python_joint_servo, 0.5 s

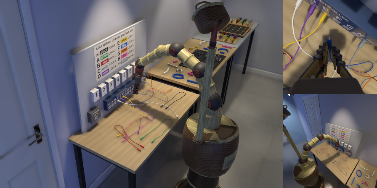R joints -5 31 25 73 4 42 -49, 747 72 143, 14 6 -99, 77 -63 7, 10. Torso joints 239. Base. Camera -832 1452 1453, 62 -57 -54, -67 -74 1
arm.servo_j([-0.080, 0.548, 0.434, 1.272, 0.074, 0.733, -0.862])
arm.gripper.move(0.010)
torso.move(0.239)
base.move(0.000, 0.000, 0.000)

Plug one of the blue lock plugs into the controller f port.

arm.servo_j([-0.124, 0.567, 0.442, 1.276, 0.036, 0.711, -0.210])
arm.gripper.move(0.000)
